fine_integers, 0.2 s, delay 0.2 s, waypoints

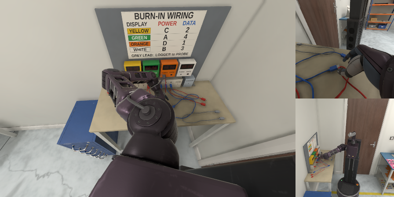R 14 -489 64, -64 -12 -76, -19 98 0, 15, tips 13 20 104, 13 58 106, 5 36 62, -8 34 55, -18 33 50. Base. Head -78 52. Camera 66 -77 606, 13 -60 -79, -98 -21 0
1444,-48919,6433,2307,-24290,833,1494,1284,1985,10423,1286,5846,10550,547,3632,6208,-809,3376,5538,-1760,3291,5005,0,0,0,-13604,9092

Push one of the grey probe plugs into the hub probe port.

-3305,-48485,8708,2387,-24313,780,1442,1284,1992,10423,1270,5871,10552,547,3637,6189,-817,3393,5504,-1739,3293,5009,13,-21,7,-13600,9092
